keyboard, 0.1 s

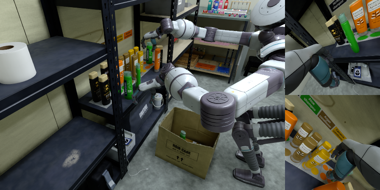R 47 510 1451, -5 95 30, -86 -19 47, 56, tips 21 20 153, 30 96 155, 6 96 155. L 5 672 940, -15 99 -2, 98 15 11, 74, tips 21 -11 153, 30 -105 155, 6 -106 154. Base. Camera 1339, 0 55 83, 100 0 0

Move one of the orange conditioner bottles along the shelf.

R> d19 r1 w13 i2 e1 l1 L> x1
